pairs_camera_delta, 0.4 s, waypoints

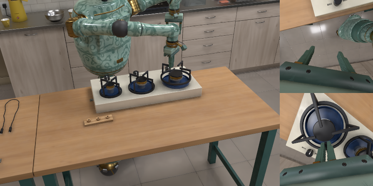R 184 -164 1716, 2 85 53, -52 46 -72, 7. L 222 -402 1928, 4 85 53, -98 -8 20, 70. Base. Camera 947, -4 -85 -53

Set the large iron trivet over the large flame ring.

R: position x=-1 y=-1 z=-2 rotation rx=-0.2 ry=+0.2 rz=-0.2 grip=-7 | L: position x=+0 y=+0 z=-1 rotation rx=+0.2 ry=-0.7 rz=-0.2 | base forward=+0 left=+0 turn_left=+0.0
